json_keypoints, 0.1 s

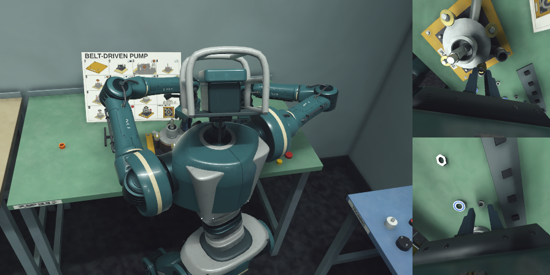R 336 -362 48, 0 0 -100, 89 -47 0, 29. L 378 -117 115, 0 0 -100, 43 -90 0, 16. Base. Camera -550 465 1082, 59 -44 -68, -54 -84 7
{"right": {"points": [335.7, -361.6, 168.2, 313.9, -350.3, 48.1, 357.6, -373.2, 48.2]}, "left": {"points": [377.8, -117.7, 235.0, 385.9, -133.7, 115.0, 370.4, -101.1, 115.0]}, "base": [0.0, 0.0, 0.000]}

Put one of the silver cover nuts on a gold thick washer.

{"left": {"points": [378.6, -118.2, 232.1, 384.9, -130.4, 112.1, 373.0, -105.4, 112.1]}}
